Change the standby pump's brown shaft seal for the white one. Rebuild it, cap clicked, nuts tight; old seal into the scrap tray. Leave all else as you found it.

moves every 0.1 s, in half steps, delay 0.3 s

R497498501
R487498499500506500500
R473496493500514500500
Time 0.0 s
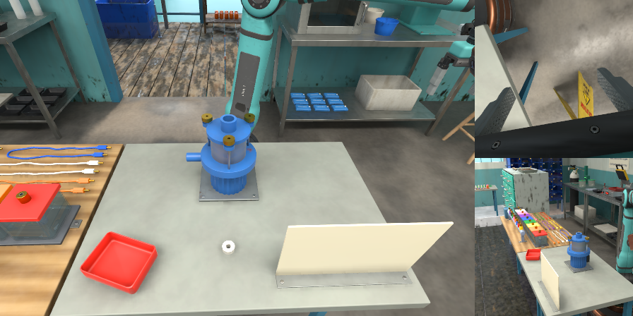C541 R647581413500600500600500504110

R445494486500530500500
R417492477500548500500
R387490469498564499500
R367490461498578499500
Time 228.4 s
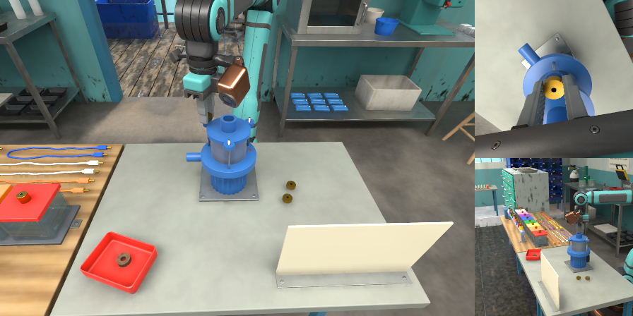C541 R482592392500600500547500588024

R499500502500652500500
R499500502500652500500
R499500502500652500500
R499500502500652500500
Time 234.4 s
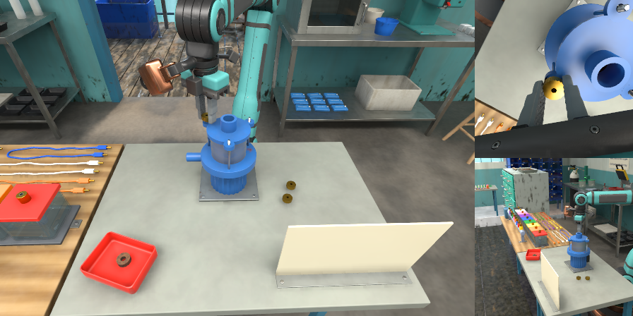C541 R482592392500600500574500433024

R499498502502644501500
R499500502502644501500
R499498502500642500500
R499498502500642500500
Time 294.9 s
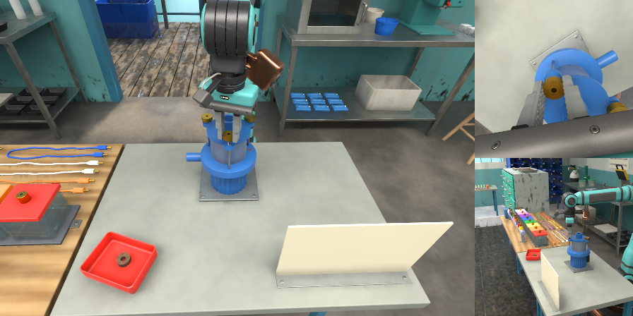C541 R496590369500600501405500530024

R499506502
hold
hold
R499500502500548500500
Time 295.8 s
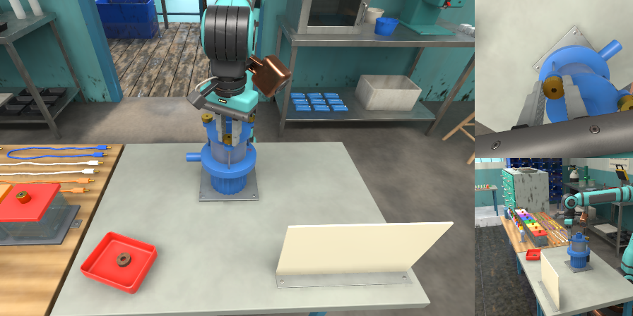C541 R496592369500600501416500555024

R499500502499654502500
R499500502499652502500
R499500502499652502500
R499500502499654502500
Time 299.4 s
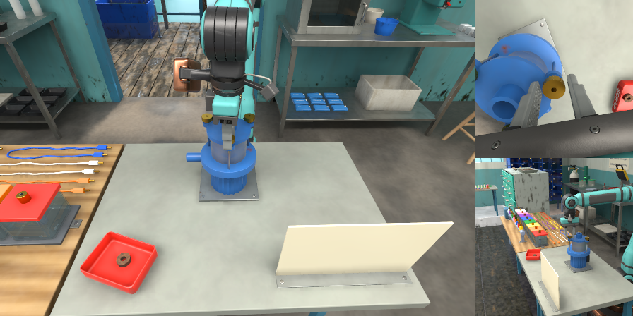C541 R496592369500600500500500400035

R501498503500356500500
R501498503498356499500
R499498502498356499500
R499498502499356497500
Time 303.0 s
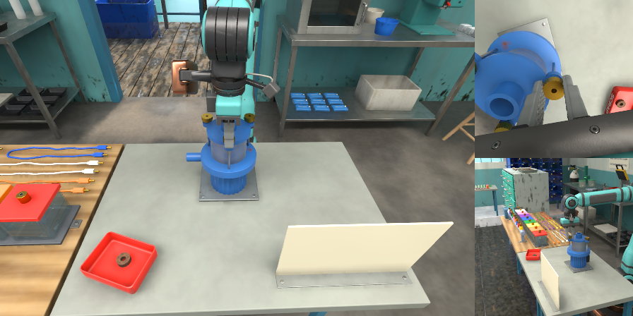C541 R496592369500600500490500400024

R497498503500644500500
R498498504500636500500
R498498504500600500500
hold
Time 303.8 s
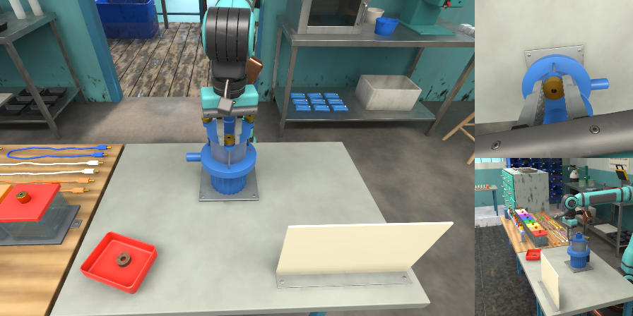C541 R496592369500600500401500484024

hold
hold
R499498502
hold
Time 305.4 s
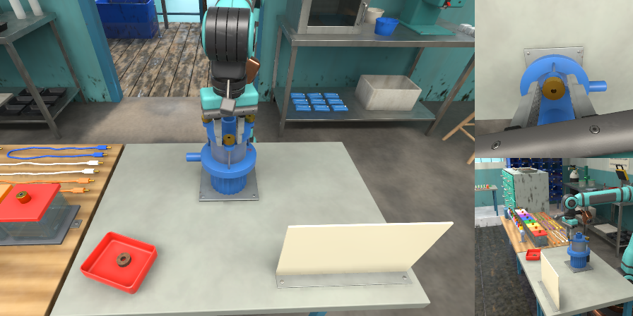C541 R496592369500600500405500470035

R501498503500348500500
R499498502499348502500
R499498502499348502500
R499498502499348502500
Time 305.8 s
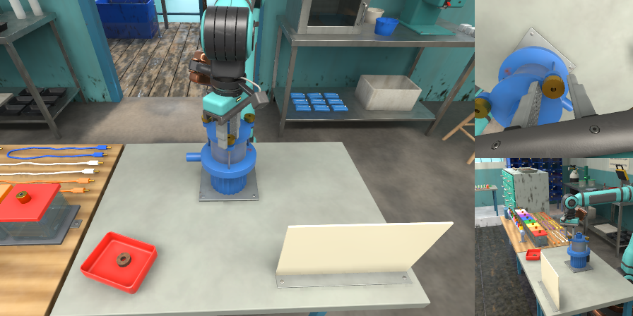C541 R496592369500600500454500411035

R501498503500348500500
R501498503500348500500
R499498502498348499500
R499498502498348499500
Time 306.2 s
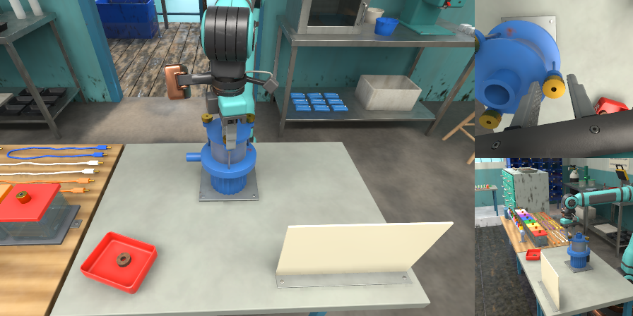C541 R496592369500600500534500406035

R499498502498348499500
R501498503500348500500
R501498503500348500500
R499498502500348500500
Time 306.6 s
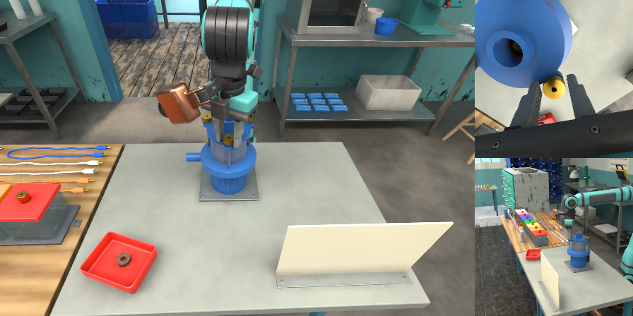C541 R496592369500600500593500462035

R499498502501348498500
R499498502501348498500
R499498502501348498500
R499498502501348498500
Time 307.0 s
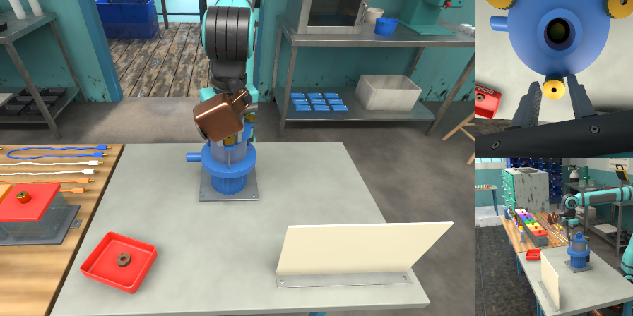C541 R496592369500600500590500543035

R499498502500348500500
R501498503500348500500
R501498503500348500500
R501498503501352498500
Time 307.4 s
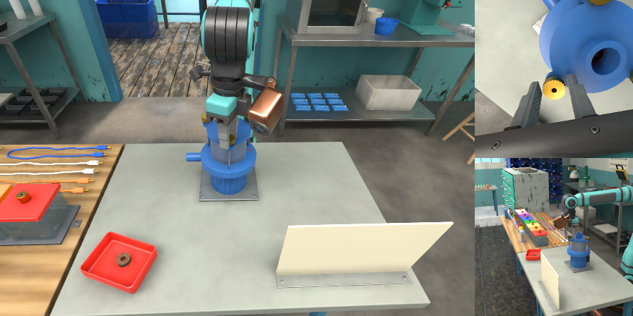C541 R496592369500600500529500596035

R499498502501386498500
R500498500500434500480
R500498500500506500500
R499498502500572500500
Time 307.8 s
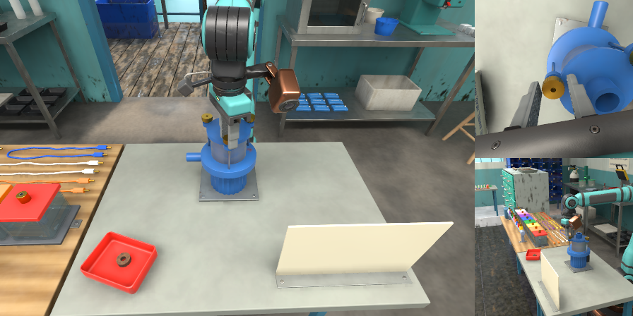C541 R496592369500600500449500586035

R499498502500620500500
R499498502500644500500
R499498502500650500500
R499498502500652500500
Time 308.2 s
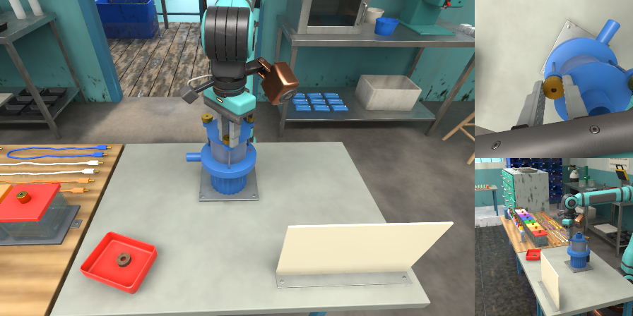C541 R496592369500600500436500577024

R499498502500652500500
R499498502500652500500
R499498502500652500500
R499498502500652500500
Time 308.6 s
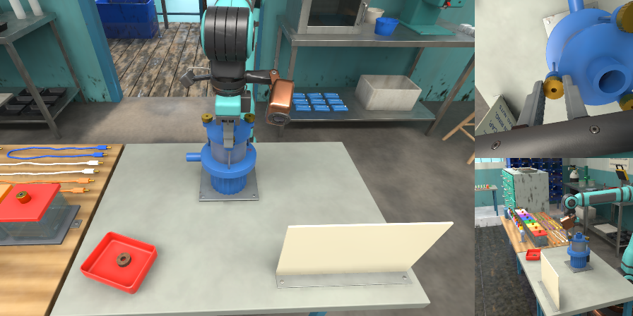C541 R496592369500600500510500599024

R499498502500652500500
R499498502500652500500
R499498502500652500500
R499498502500652500500
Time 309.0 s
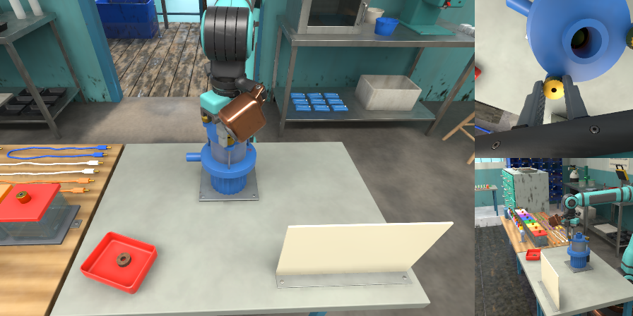C541 R496592369500600500581500559024

R499498502500652500500
R499498502500652500500
R497498501500652500500
R497498501500652500500
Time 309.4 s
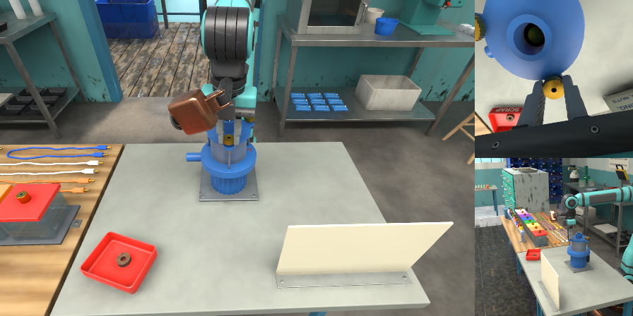C541 R496592369500600500598500480024

R497498501500652500500
R497498501500652500500
R497498501500652500500
R497498501500652500500
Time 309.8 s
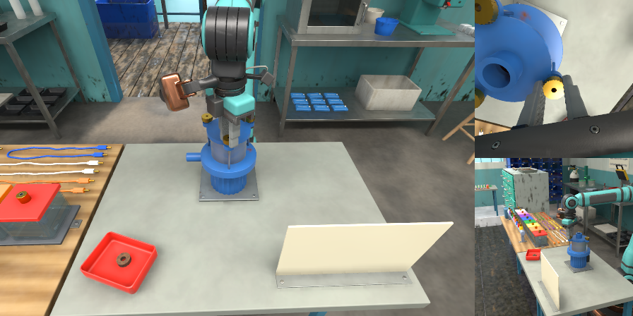C541 R496592369500600500552500414024

R497498501500652500500
R497498501500652500500
R499498502500652500500
R498498504500650500500
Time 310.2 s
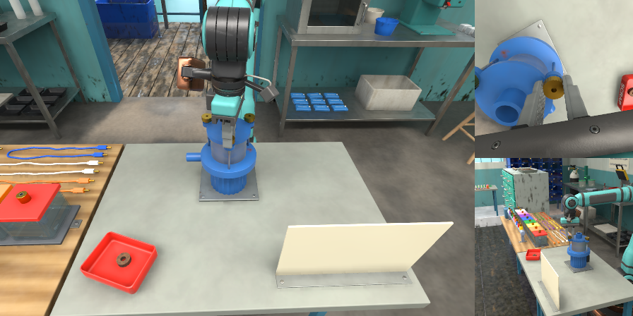C541 R496592369500600500471500404024

R498498504500616500500
R498498504500570500500
hold
hold
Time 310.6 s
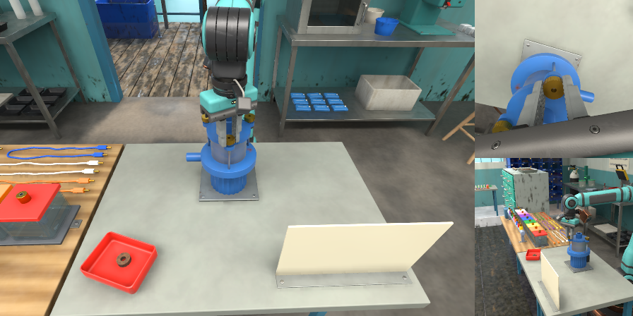C541 R496592369500600500410500456024

hold
hold
R499498502
hold
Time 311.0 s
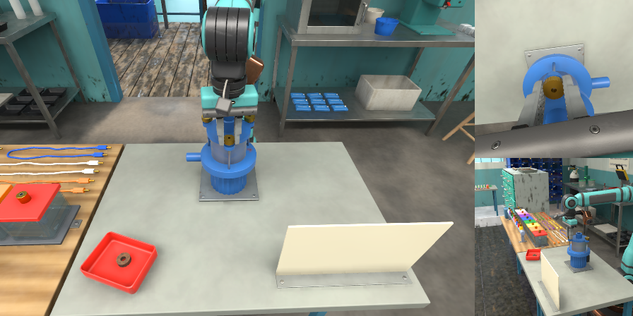C541 R496592369500600500401500486024

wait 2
R499498502500454500511
R498498504500408500500
R498498504500368500500
R499498502500354500500
R499498502499348502500
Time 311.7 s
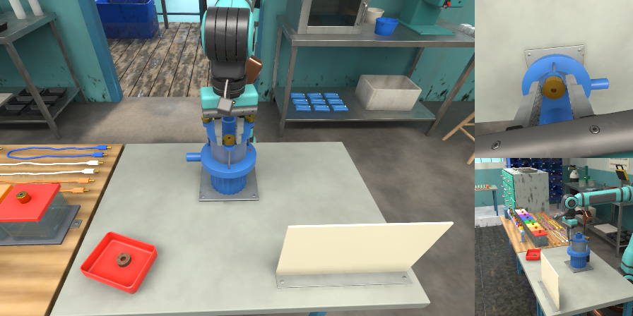C541 R496592369500600500403500476035

R499498502499348502500
R501498503499348502500
R501498503500348500500
R501498503500348500500
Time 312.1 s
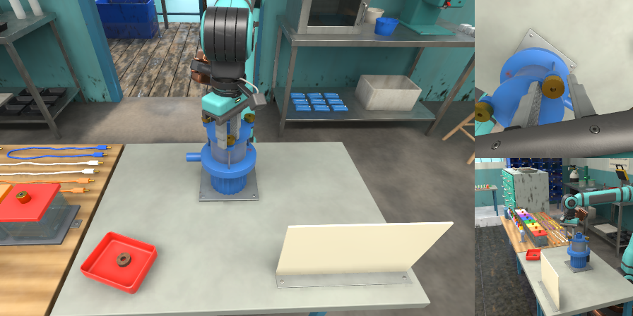C541 R496592369500600500448500414035

R499498502500348500500
R499498502498348499500
R499498502498348499500
R501498503498348499500
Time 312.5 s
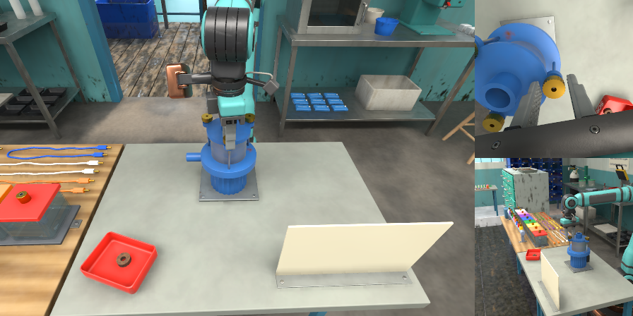C541 R496592369500600500528500404035

R501498503500348500500
R501498503500348500500
R499498502500348500500
R499498502498348499500
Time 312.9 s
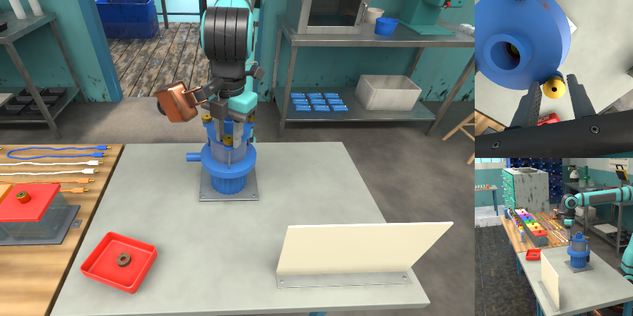C541 R496592369500600500590500457035

R499498502498348499500
R499498502499348497500
R499498502501348498500
R499498502500348500500
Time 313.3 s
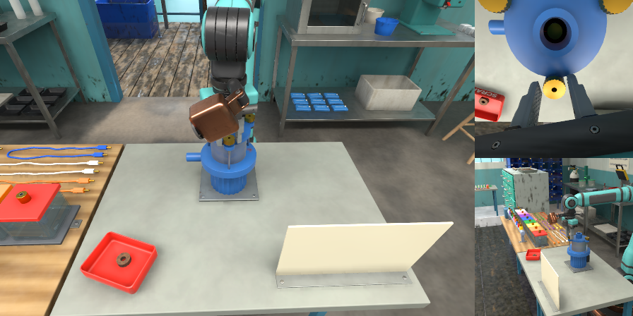C541 R496592369500600500596500528035

R501498503500348500500
R501498503500348500500
R501498503500348500500
R499500502500348500500
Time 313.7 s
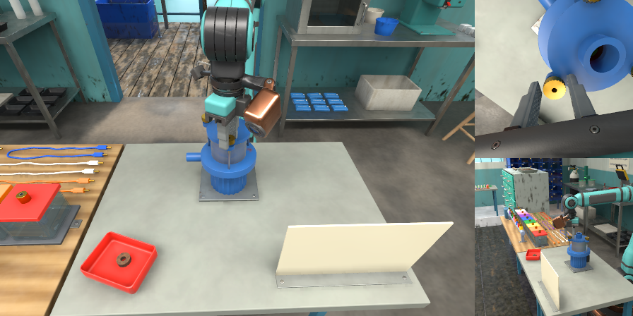C541 R496592369500600500535500594035

R499498502500356500500
R499498502502394501500
R500498500502446501480
R500498500502522501500
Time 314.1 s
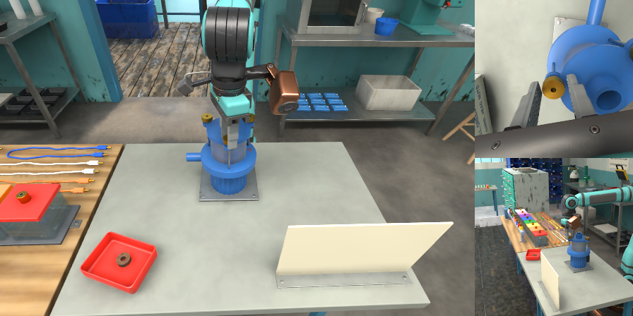C541 R496592369500600500454500589035

R499498502500584500500
R499498502500628500500
R499498502500646500500
R501498503500652500500
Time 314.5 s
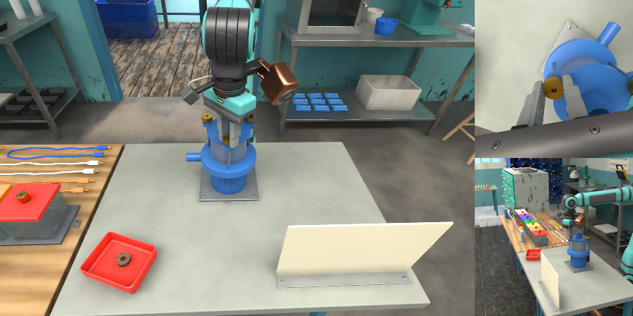C541 R496592369500600500433500574024

R501498503500652500500
R499498502500652500500
R499498502500652500500
R499498502500652500500
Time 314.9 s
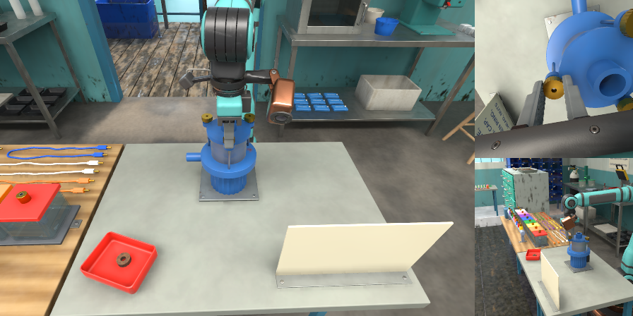C541 R496592369500600501504499600024

R499498502499652502500
R499498502499652502500
R499498502499652502500
R499498502499652502500
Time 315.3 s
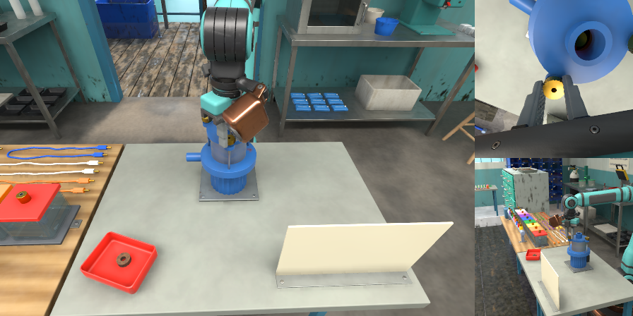C541 R496592369501600500577499564024

R499498502500652500500
R499498502500652500500
R499498502500652500500
R497498501502652501500
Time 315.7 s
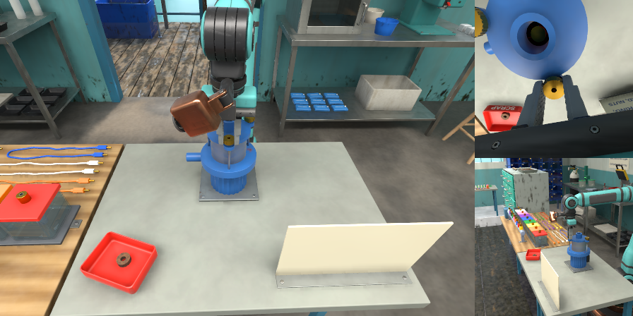C541 R496592369501600500599499486024

R497498501502652501500
R497498501502652501500
R497498501502652501500
R497498501502652501500
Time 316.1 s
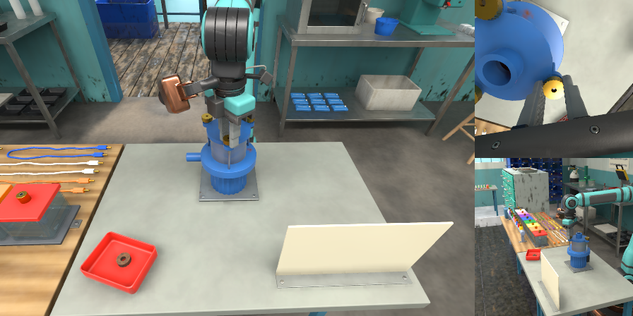C541 R496592369500600499557499418024

R497498501502652501500
R497498501500652500500
R499498502500652500500
R498498504500652500500
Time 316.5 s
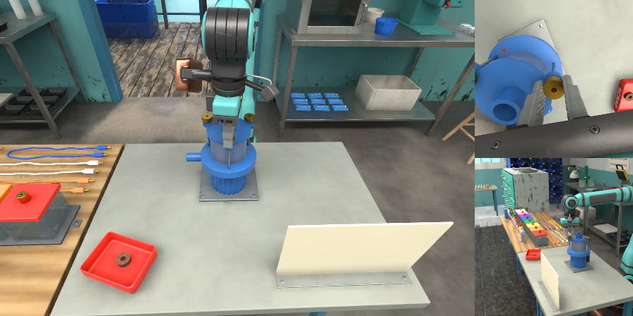C541 R496592369500600500477500403024

R498498504500644500500
R498498504500606500500
hold
R498498504500524500500
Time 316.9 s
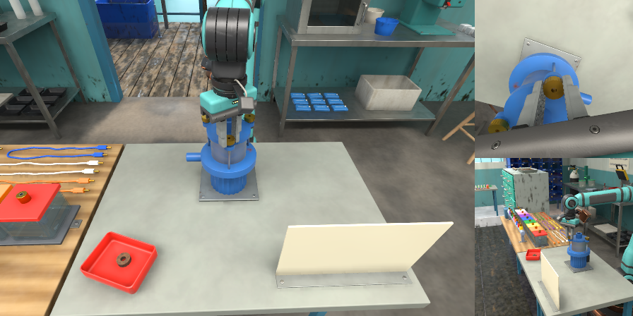C541 R496592369500600500413500451024

hold
hold
hold
R499498502
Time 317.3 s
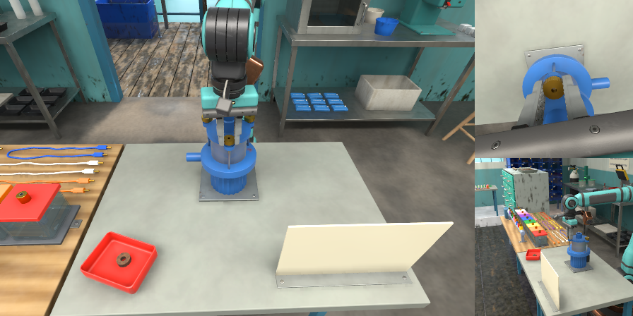C541 R496592369500600500401500485024

hold
hold
hold
R499498502500500500500
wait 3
R499498502500454500511
R498498504500408500500
R498498504500368500500
R499498502500354500500
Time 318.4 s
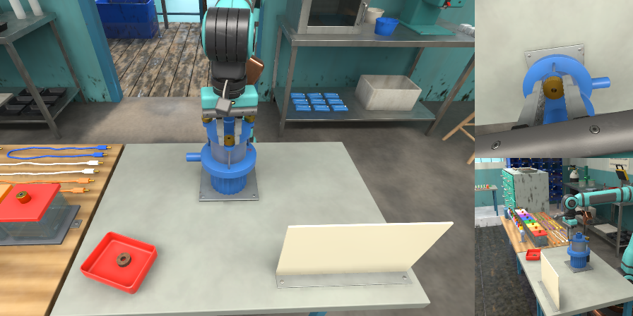C541 R496592369500600500401500485024

R499498502500350500500
R499498502499348502500
R501498503499348502500
R501498503499348502500
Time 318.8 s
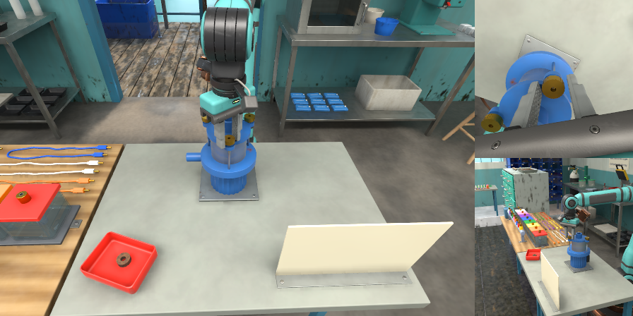C541 R496592369500600500432500427035

R501498503500348500500
R499498502500348500500
R499498502500348500500
R499498502498348499500
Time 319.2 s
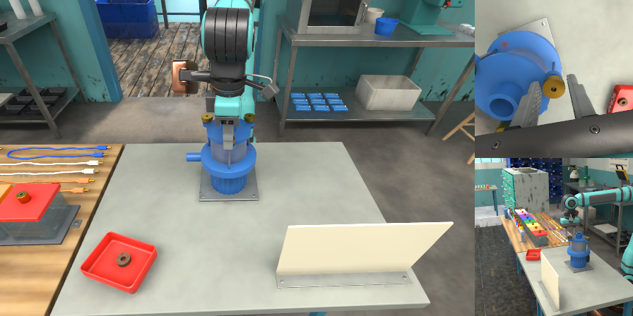C541 R496592369500600500508500400035

R501498503498348499500
R501498503498348499500
R501498503498348499500
R499498502500348500500
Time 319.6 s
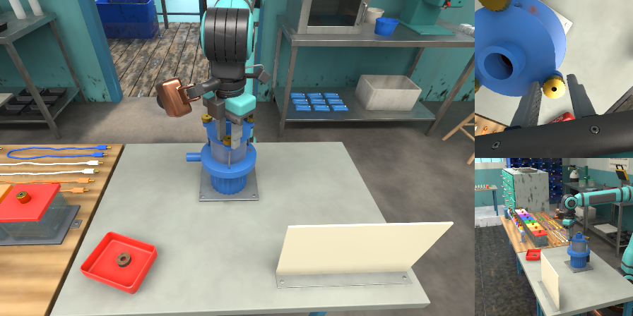C541 R496592369500600500579500439035

R499498502500348500500
R499498502500348500500
R499498502498348499500
R501498503499348497500
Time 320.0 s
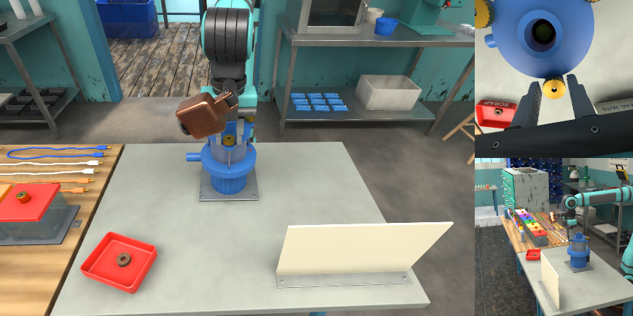C541 R496592369500600500598500517035

R501498503501348498500
R499498502500348500500
R499498502500348500500
R499498502500348500500
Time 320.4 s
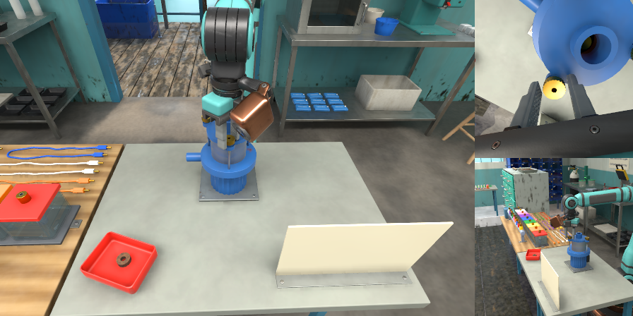C541 R496592369500600500553500584035

R499498502500348500500
R499498502500356500500
R499498502500394500500
R501498503502446501480
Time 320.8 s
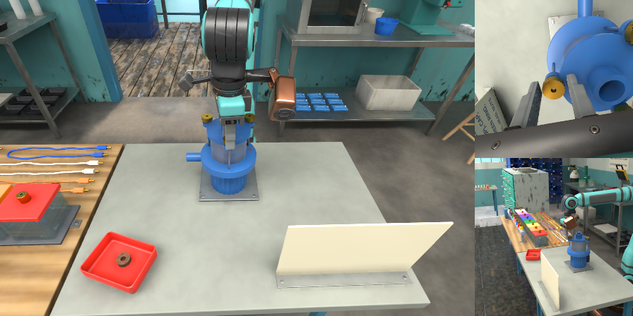C541 R496592369500600500473500596035

R502498501502522501500
R502500501502584501500
R499500502500628500500
R499500502500646500500
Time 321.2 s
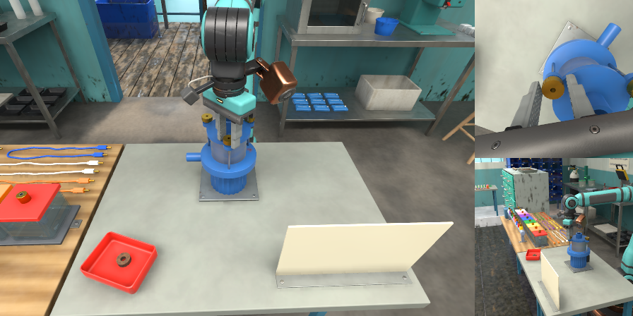C541 R496592369500600500428500569026

R499500502500650500500
R499500502500652500500
R499500502500652500500
R499500502500652500500
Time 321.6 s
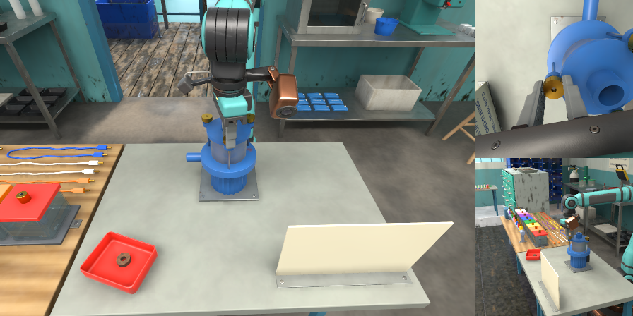C541 R496592369500600500484500599024

R499500502500652500500
R499500502499652502500
R499500502499652502500
R499498502499652502500
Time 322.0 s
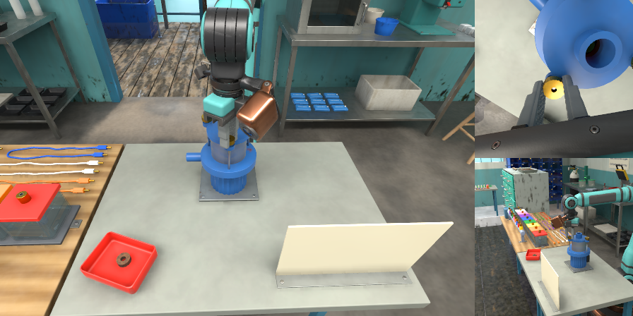C541 R496593369501600500562499579024

R499500502499652502500
R499500502500650500500
R499498502500638500500
R499498502500622500500
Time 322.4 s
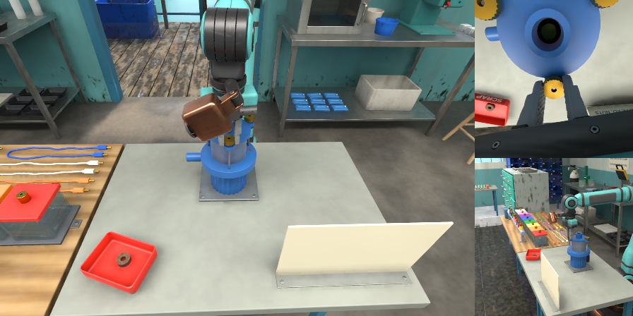C541 R496593369501600500600499507024

R499498502500610500500
R499500502500604500500
R499500502502602501500
R499498502502600501500
